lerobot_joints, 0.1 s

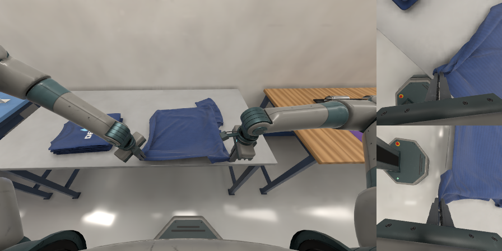R joints 86 49 -99 140 76 -84 4, 417 -206 921, 5 0 -100, 100 -4 5, 6. L joints -66 146 25 132 52 -39 164, 463 245 843, 16 -6 -99, 81 -56 16, 4. Torso joints 731. Base. Head 0 47. Camera 135 0 1455, 67 0 -74, 0 -100 0
{"right_j1.pos": 86.2, "right_j2.pos": 48.7, "right_j3.pos": -99.1, "right_j4.pos": 139.6, "right_j5.pos": 75.9, "right_j6.pos": -84.5, "right_j7.pos": 4.0, "right_grip.pos": 5, "left_j1.pos": -66.4, "left_j2.pos": 145.6, "left_j3.pos": 25.3, "left_j4.pos": 132.3, "left_j5.pos": 51.9, "left_j6.pos": -39.1, "left_j7.pos": 164.2, "left_grip.pos": 3, "t1.pos": 731.3, "forward.pos": 0.0, "left.pos": 0.0, "turn_left.pos": 0.0, "pan.pos": 0.0, "tilt.pos": 47.4}

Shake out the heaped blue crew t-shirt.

{"right_j1.pos": 86.2, "right_j2.pos": 48.7, "right_j3.pos": -99.1, "right_j4.pos": 139.5, "right_j5.pos": 76.0, "right_j6.pos": -84.5, "right_j7.pos": 3.9, "right_grip.pos": 4, "left_j1.pos": -66.3, "left_j2.pos": 145.8, "left_j3.pos": 25.3, "left_j4.pos": 132.3, "left_j5.pos": 52.0, "left_j6.pos": -39.1, "left_j7.pos": 164.2, "left_grip.pos": 0, "t1.pos": 731.3, "forward.pos": -0.2, "left.pos": 0.0, "turn_left.pos": 0.0, "pan.pos": 0.0, "tilt.pos": 47.8}
